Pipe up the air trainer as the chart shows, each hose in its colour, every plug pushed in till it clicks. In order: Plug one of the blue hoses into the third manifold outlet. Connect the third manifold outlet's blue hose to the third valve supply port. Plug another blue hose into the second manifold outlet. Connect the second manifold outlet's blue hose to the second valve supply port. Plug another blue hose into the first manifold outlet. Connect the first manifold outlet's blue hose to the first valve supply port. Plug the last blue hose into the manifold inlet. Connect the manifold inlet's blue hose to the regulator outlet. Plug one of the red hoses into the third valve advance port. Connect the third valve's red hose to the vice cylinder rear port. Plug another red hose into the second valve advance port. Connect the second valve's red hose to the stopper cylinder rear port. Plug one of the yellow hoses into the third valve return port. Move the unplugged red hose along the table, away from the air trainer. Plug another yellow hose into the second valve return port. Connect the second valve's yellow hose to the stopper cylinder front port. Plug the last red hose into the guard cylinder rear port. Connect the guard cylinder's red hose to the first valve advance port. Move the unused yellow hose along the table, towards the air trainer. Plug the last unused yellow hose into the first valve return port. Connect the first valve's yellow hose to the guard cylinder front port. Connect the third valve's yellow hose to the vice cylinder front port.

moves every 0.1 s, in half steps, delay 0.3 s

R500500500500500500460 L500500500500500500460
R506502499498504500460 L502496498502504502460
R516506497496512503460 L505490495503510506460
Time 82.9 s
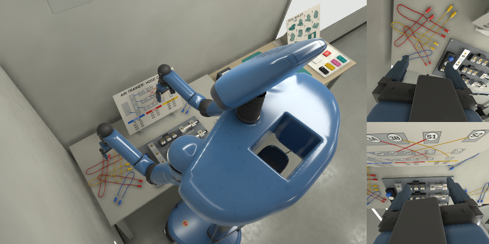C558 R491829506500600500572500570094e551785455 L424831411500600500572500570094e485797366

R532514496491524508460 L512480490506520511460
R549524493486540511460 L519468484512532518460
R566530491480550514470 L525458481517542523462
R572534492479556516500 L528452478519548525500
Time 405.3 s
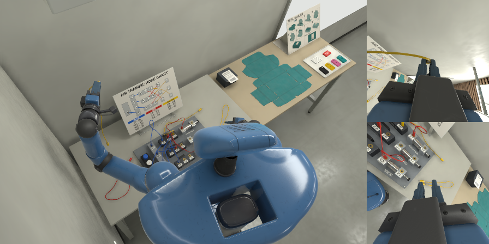C558 R585840463453574548510450586022e601852377 L424719438498508600519402508011e423794380

L564486506503504504500
L575486510505508507500
L586482514510516512500
L599480518514526518500
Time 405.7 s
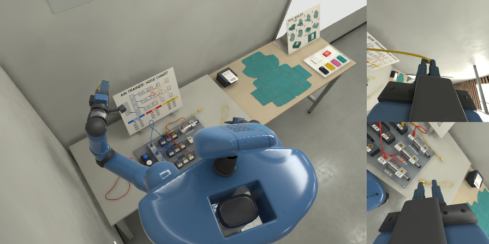C558 R585840463453574548510450586022e601852377 L434717438499508600519402508011e425792385

L610482524516532519500
L619484528513536516500
L631484534509540513500
L638486539503544507500
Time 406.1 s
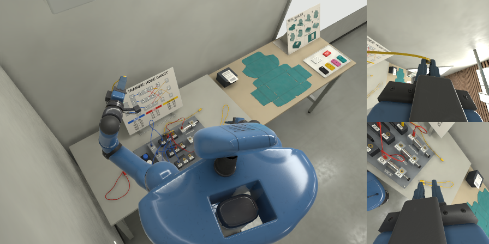C558 R585840463453574548510450586022e601852377 L455713441513500599530405496011e432791394

L641490546496544503500
L640494550489544498500
L637498557483542497500
L634500562479540496500
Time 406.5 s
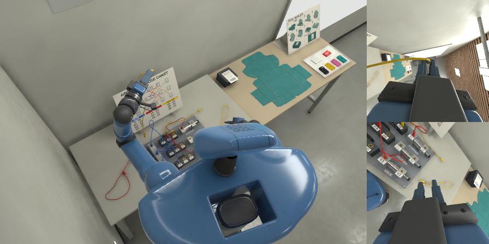C558 R585840463453574548510450586022e601852377 L484710449543497590533408481011e447791408

L631504567473536497500
L628508571471530497500
L623512578471522497500
L620514583471514499500
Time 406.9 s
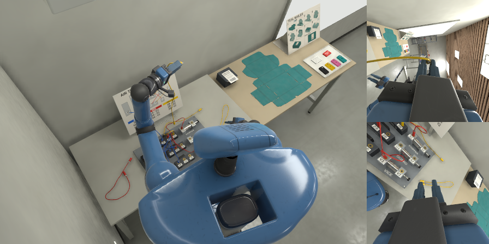C558 R585841463453574548510450586022e601852377 L514710463569507572525404485011e470787421

L616518586476506501500
L612522586482498499500
L606528586489494494500
L599534583494490489500
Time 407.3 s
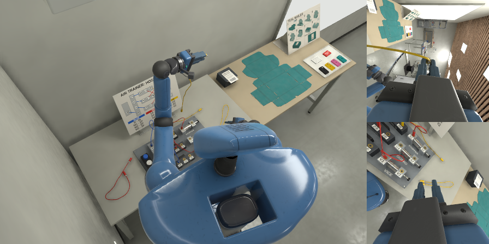C558 R585841463453574548510450586022e601852377 L542713480580520557523403502011e493779427

L589544581500486488500
L580550576507480493500
L568554570510476500500
L561554562510476510500
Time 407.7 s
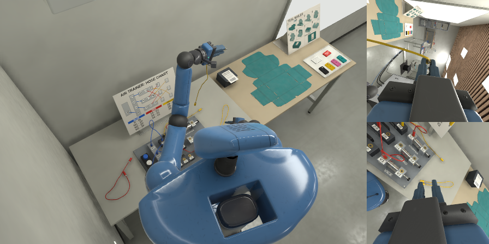C558 R585841463453574548510450586022e601852377 L566719498579521558518402511011e511777427

L551554553507478517500
L544554547506482521500
L534552540504486522500
L527550534502488520500
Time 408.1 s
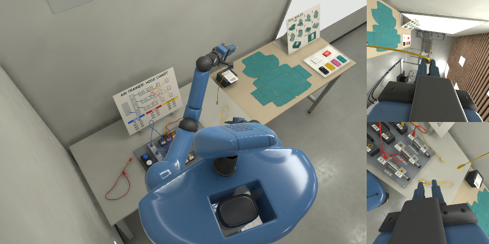C558 R585841463453574548510450586022e601852377 L582731512568519571520402507011e524781423

L517550525499490516500
L512548518498494513500
L506542511500496508500
L503534506499498506500
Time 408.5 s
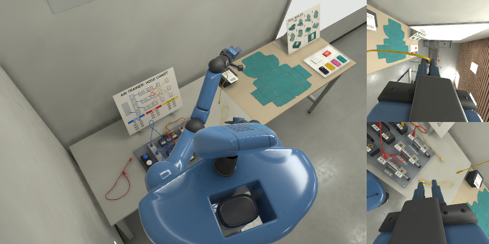C558 R585841463453574548510450586022e601852377 L590743520558527577534406507011e532780420

L500522502499498504500
L498512500
L498506498500500502500
hold
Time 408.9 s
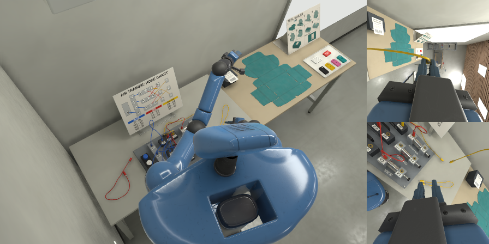C558 R585841463453574548510450586022e601852377 L592751523554531578540409509011e534782419

hold
L500498500
hold
hold
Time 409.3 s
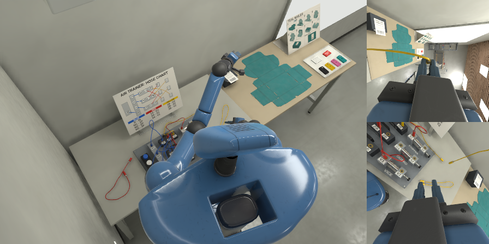C558 R585840463453574548510450586022e601852377 L592753522553532578541409509011e534783419

hold
hold
hold
hold
